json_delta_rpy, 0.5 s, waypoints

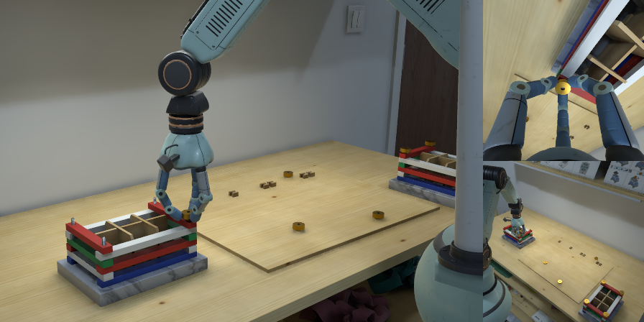R 437 261 112, -1 0 -100, 100 1 -1, 20, tips 0 -19 146, 15 8 146, -16 8 147. Base. Camera -402 884 514, 71 -64 -28, -66 -75 1

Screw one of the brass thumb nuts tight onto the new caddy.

{"arm": {"position": {"x": -0.2, "y": 0.2, "z": 0.3}, "rotation": {"roll": -0.4, "pitch": -0.5, "yaw": -67.7}, "grip": 0.04, "thumb": {"thumb_x": 0.0, "thumb_y": 8.7, "thumb_z": -3.9}, "index": {"index_x": -10.7, "index_y": -5.2, "index_z": -5.0}, "middle": {"middle_x": 12.2, "middle_y": -5.9, "middle_z": -5.8}}, "base": {"forward": 0.0, "left": -0.2, "turn_left": 0.0}}
